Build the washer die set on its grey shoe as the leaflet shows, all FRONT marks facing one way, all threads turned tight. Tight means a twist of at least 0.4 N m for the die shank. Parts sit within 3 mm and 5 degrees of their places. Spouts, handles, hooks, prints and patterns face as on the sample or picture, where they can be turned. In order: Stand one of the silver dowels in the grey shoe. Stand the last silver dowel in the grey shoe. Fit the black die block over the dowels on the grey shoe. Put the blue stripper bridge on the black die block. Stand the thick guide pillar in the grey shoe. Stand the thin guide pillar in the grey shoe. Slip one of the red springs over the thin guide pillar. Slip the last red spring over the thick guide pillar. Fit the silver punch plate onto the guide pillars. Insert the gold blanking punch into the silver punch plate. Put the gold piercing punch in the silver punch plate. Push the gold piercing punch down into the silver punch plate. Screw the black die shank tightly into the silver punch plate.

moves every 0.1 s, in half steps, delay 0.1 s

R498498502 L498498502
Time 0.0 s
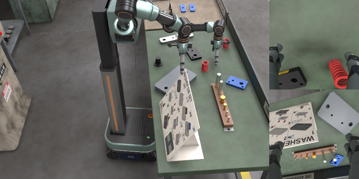C545 R548780581500600500514500599126t500425646i512574647m488574647e479682569 L616844669500600500486500401126t500575645i512426647m488426647e542794698

R498494502 L498494502
R498482502e504484502 L498482502e502482502
R496466502e504466502 L498466502e502466502
R496452504e504454504 L496452502e502454500
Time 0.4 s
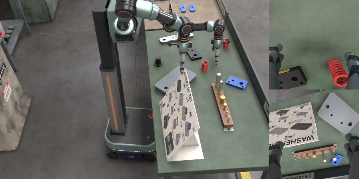C545 R548778580500600500514500599126t500425646i512574647m488574647e479681569 L616842669500600501486501401126t500575645i512426647m488426647e542793697

R496444504e502452506 L496444504e504452500
R498444502e502452506 L496444504e504452500
R498454502e504456504 L498454504e504454502
R498458502e506458502 L498458502e504456502
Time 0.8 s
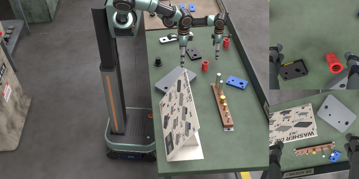C545 R548767581500600500514500599126t500425646i512574647m488574647e479671570 L616831669500600501486501401126t500575645i512426647m488426647e542783697

R498460502e506458502 L500460502e504456502
R498458502e506458502 L498458502e502456502
R496458504e506458502 L496458502e502456502
R496456504e504456502 L496456502e502454502
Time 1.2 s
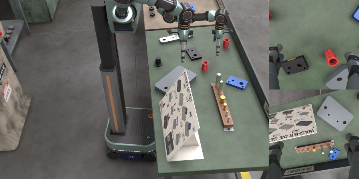C545 R549758580500600500514500599126t500425646i512574647m488574647e479663570 L616823669500600501486501401126t500575645i512426647m488426647e543775697

R496460504e506458500 L498460504e504454502
R496470502e512462496 L498470504e502458504
R498484502 L498484502
hold
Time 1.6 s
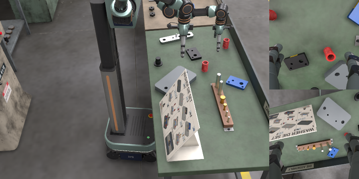C545 R548751581500600500514500599126t500425646i512574647m488574647e479654569 L616816669500600500486500401126t500575645i512426647m488426647e542766698

hold
hold
hold
L496496504
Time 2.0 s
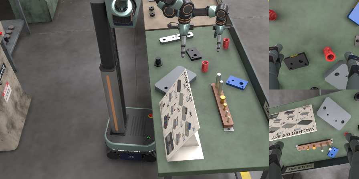C545 R549752580500600500514500599126t500425646i512574647m488574647e480653569 L616816668500600501486501401126t500575645i512426647m488426647e542765697

B502495494
B506485482
B510473467
B513462453
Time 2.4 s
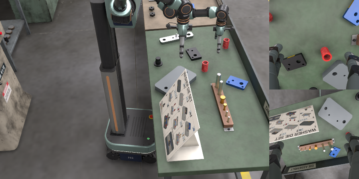C545 R546751577500600500517500599126t500425646i512574647m488574647e478653567 L617816662500600500483500401126t500575645i512426647m488426647e543765693

B516452441
B518444433
B520439427
B520438425
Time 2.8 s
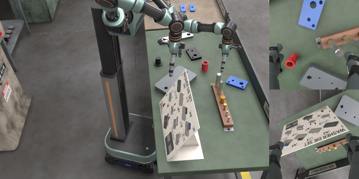C545 R531752539500600500534500594126t500425646i512574647m488574647e463654545 L615816611500600500466500406126t500575645i512426647m488426647e548765660

B520438423
B518441427
B517445432
B516451440
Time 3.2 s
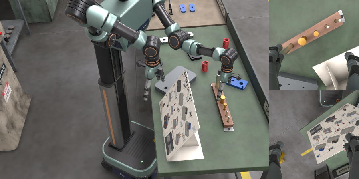C545 R502752501500600501553499585126t500425646i512574647m488574647e438654522 L601816553500600501446501416126t500575645i512426647m488426647e546765615

B513461452
B510471463
B506484479
B503494492
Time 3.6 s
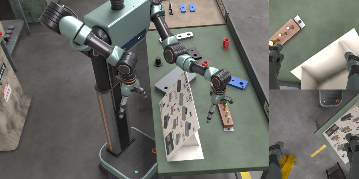C545 R481752480501600501564499577126t500425646i512574647m488574647e418653509 L585816519500600501436501423126t500575645i512426647m488426647e539765585

hold
hold
hold
hold
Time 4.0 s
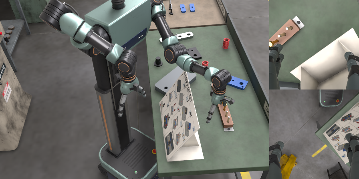C545 R482751482500600500564500577126t500425646i512574647m488574647e417653509 L586816520500600500435500424126t500575645i512426647m488426647e538766583

hold
hold
hold
hold
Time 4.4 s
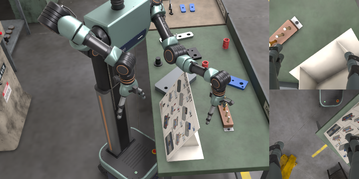C545 R480752479500600501564499576126t500425646i512574647m488574647e416653508 L585816518500600501435501424126t500575645i512426647m488426647e538765582

hold
L500498504 E512493
E539477
E571458
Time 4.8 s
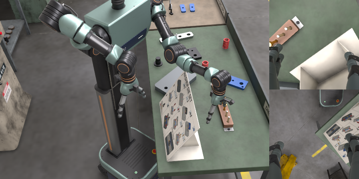C545 R481751481500600500564500577126t500425646i512574647m488574647e417653508 L586816519500600500435500424126t500575645i512426647m488426647e538765582

E593445
E595444
E574457
hold
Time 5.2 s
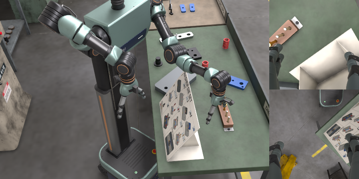C545 R481751480500600501564499576126t500425646i512574647m488574647e417653508 L585816518500600501435501424126t500575645i512426647m488426647e538765582

hold
R498498502
hold
hold
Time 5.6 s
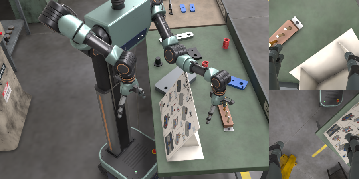C545 R481751480500600500564500576126t500425646i512574647m488574647e416653508 L585816518500600501435501424126t500575645i512426647m488426647e538765582

hold
hold
L501500506500502500500t500492500i500509500m500509500
L501504506500506500500t500488500i500512500m500512500
L503506508500510498500t500488500i500511500m500511500
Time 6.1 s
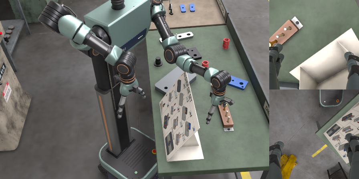C545 R481751480500600500564500576126t500425646i512574647m488574647e416653508 L585816518500600501435501424126t500574646i512428647m488428647e538765582

L505506510498512498500t500491499i500511499m500511499
L507506513498512498500t500493500i500511500m500511500
L510506517498514500500t500494500i500511500m500511500
L512506519500516498500t500494500i500512500m500512500
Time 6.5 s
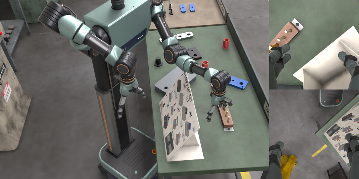C545 R481751480500600500564500576126t500425646i512574647m488574647e416653508 L586817519501600500430501428103t500561646i512441647m488441647e538767584

L516506521500516498500t500493500i500512500m500512500
L518506522500516498500t500493500i500512500m500512500
L518504524500518498500t500492500i500512500m500512500
L518504524500518498500t500492500i500512500m500512500
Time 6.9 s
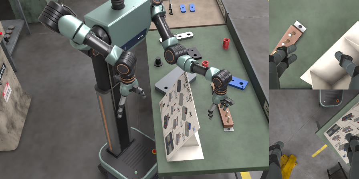C545 R481751480500600500564500576126t500425646i512574647m488574647e416653508 L590819523502600500422501438079t500553646i512457647m488457647e539769586

L518504524498518498500t500491500i500512500m500512500
L520504526498518498500t500491500i500512500m500512500
L518504526500518498500t500491500i500512500m500512500
L518504526500518498500t500489500i500512500m500512500
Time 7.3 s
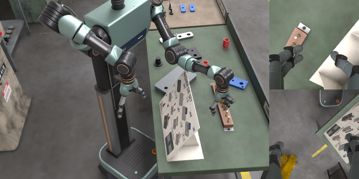C545 R481751480500600500564500576126t500425646i512574647m488574647e416654508 L593820527503600499415502448059t500544646i512468647m488468647e540771589

L520506524500518498500t500488500i500505500m500505500
L520506524500518498500t500488500i500506500m500506500
L520506526500518498500t500487500
L520506526500518498500t500496500i500502500m500502500
